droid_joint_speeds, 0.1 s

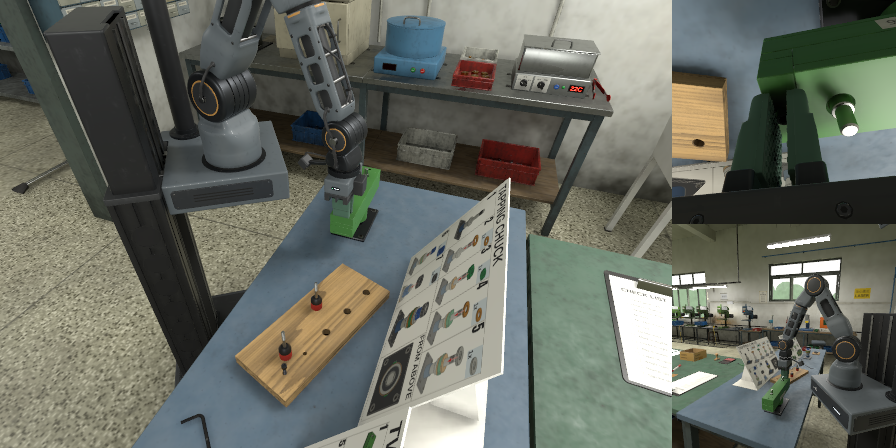R joints 45 23 135 1 23 169, 283 -223 120, 1 1 -100, 58 81 1, 8. Torso joints 587. Base. Camera 80 -898 645, 21 75 -63, 97 -26 1

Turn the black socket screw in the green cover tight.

[0.00, 0.00, 0.00, 0.00, 0.00, 0.00, 0.75, 0.000, 0.000, 0.000, 0.00]
